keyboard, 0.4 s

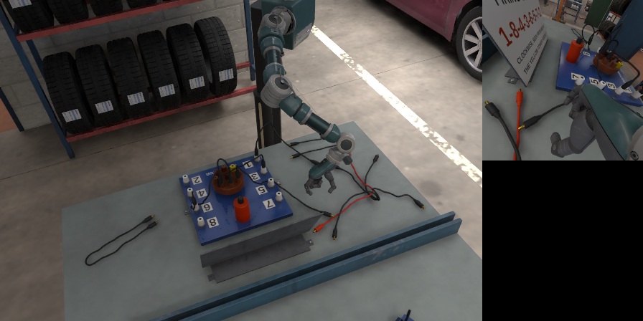R 196 1234 1113, 3 95 -32, -100 1 -7, 39, tips 15 9 116, 15 84 117, 6 43 74, -10 40 66, -21 39 59. Base. Camera 1283, -6 68 73, 100 9 0

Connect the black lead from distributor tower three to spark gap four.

> d1 r6 s15 k1 q7 l1 x14 thumb 1 12 -9 index 1 -11 -9
